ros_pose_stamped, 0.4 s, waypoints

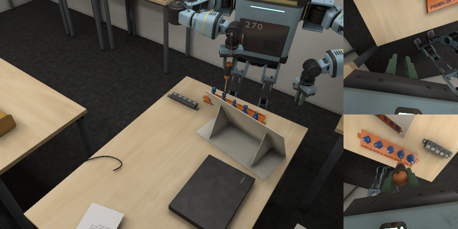R 366 -111 1002, 0 1 -100, 37 -93 -1, 33. L 327 277 865, 0 -1 -100, -71 -71 1, 21. Base. Camera 1688 98 1898, -67 -27 -69, -37 93 0
right_pose: {position: {x: 0.3662, y: -0.1109, z: 1.0019}, orientation: {x: -0.982, y: -0.187, z: -0.003, w: 0.003}}
right_gripper: {position: 0.0326}
left_pose: {position: {x: 0.3272, y: 0.2769, z: 0.8649}, orientation: {x: 0.924, y: -0.382, z: -0.001, w: 0.003}}
left_gripper: {position: 0.0210}
base: {forward: 0.0000, left: 0.0000, turn_left: 0.000}

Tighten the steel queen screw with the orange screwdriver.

right_pose: {position: {x: 0.3670, y: -0.1100, z: 0.9978}, orientation: {x: -0.958, y: 0.287, z: -0.004, w: 0.003}}
right_gripper: {position: 0.0000}
left_pose: {position: {x: 0.3278, y: 0.2767, z: 0.8648}, orientation: {x: 0.924, y: -0.382, z: -0.001, w: 0.003}}
base: {forward: 0.0000, left: -0.0001, turn_left: 0.000}
